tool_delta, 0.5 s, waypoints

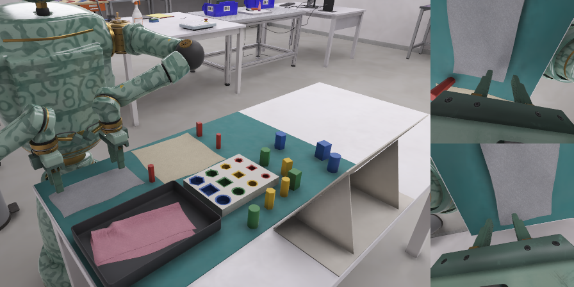R -461 577 770, 0 100 0, 66 0 -75, 41. L -315 577 897, 1 100 0, -66 0 75, 41. Base. Camera 1367, 1 49 87, 100 -1 0

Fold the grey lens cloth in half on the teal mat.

R500503522499499500500 L500497523501500500500 B500500500
